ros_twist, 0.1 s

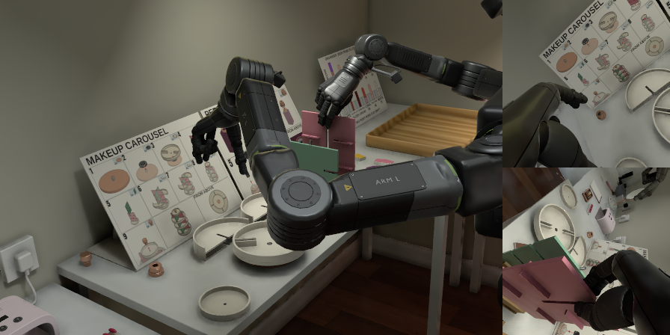R 542 -189 1041, 42 -2 -91, 6 100 0, 0, tips 16 40 124, 23 55 125, 6 55 125, -10 40 58, -21 40 53. L 560 252 1080, 0 0 -100, -99 14 0, 96, tips 15 12 123, 24 -105 125, 7 -106 125, -10 -40 66, -21 -39 60. Base. Camera -147 1146 1524, 54 -76 -37, -83 -56 -6

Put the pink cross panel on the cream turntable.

right_twist: {linear: {x: -0.100, y: -0.115, z: 0.174}, angular: {x: 0.00, y: 0.00, z: 0.00}}
right_gripper: {position: 0.000}
right_thumb: {thumb_x: 0.000, thumb_y: 0.000, thumb_z: 0.000}
right_index: {index_x: 0.000, index_y: 0.000, index_z: 0.000}
right_middle: {middle_x: 0.000, middle_y: 0.000, middle_z: 0.000}
right_ring: {ring_x: 0.000, ring_y: 0.000, ring_z: 0.000}
right_little: {little_x: 0.000, little_y: 0.000, little_z: 0.000}
left_twist: {linear: {x: 0.000, y: 0.000, z: 0.000}, angular: {x: 0.00, y: 0.00, z: 0.00}}
left_gripper: {position: 0.096}
left_thumb: {thumb_x: 0.000, thumb_y: 0.000, thumb_z: 0.000}
left_index: {index_x: 0.000, index_y: 0.000, index_z: 0.000}
left_middle: {middle_x: 0.000, middle_y: 0.000, middle_z: 0.000}
left_ring: {ring_x: 0.000, ring_y: 0.000, ring_z: 0.000}
left_little: {little_x: 0.000, little_y: 0.000, little_z: 0.000}
cmd_vel: {linear: {x: 0.000, y: 0.000}, angular: {z: 0.00}}
